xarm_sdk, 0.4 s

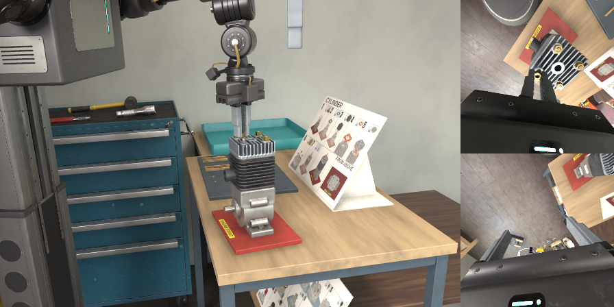R 585 -293 498, 0 0 -100, 0 100 0, 110. L 471 -3 279, 0 1 -100, 71 70 0, 12. Base. Camera 567 -980 518, -12 95 -29, 99 12 -4
right.set_servo_cartesian([585.1, -292.6, 497.7, -180.0, 0.0, 180.0])
right.set_gripper_position(850)
left.set_servo_cartesian([470.8, -3.3, 279.2, 179.7, -0.5, 134.5])
left.set_gripper_position(94)
base.move(0.0, 0.0, 0.0)

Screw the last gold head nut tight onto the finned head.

right.set_servo_cartesian([585.1, -293.7, 497.4, -180.0, 0.0, 180.0])
left.set_servo_cartesian([473.8, -2.2, 279.7, 180.1, 0.3, 144.6])
left.set_gripper_position(74)
base.move(0.2, 0.0, 0.0)
